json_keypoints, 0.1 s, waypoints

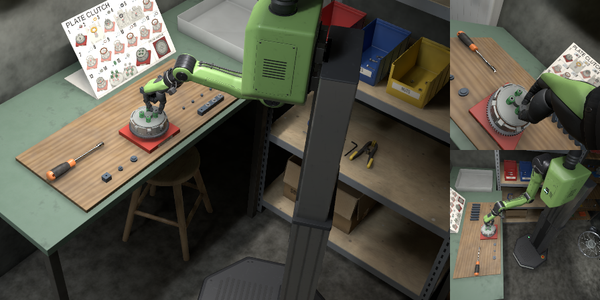R 459 -222 972, 0 0 -100, 98 -21 0, 5, tips 13 32 125, 16 61 126, 7 44 77, -10 41 68. Base. Camera -80 1304 2317, 14 -71 -69, -97 -22 4
{"arm": {"points": [459.1, -222.5, 1092.2, 446.4, -219.7, 972.3, 471.3, -224.9, 972.2], "thumb": [13.3, 32.5, 125.2], "index": [16.4, 61.4, 125.6], "middle": [6.5, 44.4, 76.5], "ring": [-10.5, 41.0, 68.1]}, "base": [0.0, 0.0, 0.000]}

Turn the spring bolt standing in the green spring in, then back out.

{"arm": {"points": [459.2, -223.0, 1092.0, 443.9, -219.5, 972.1, 474.1, -225.9, 972.0], "thumb": [11.3, 28.5, 124.8], "index": [19.0, 66.1, 125.7], "middle": [6.7, 44.4, 75.5], "ring": [-10.4, 41.0, 67.4]}}
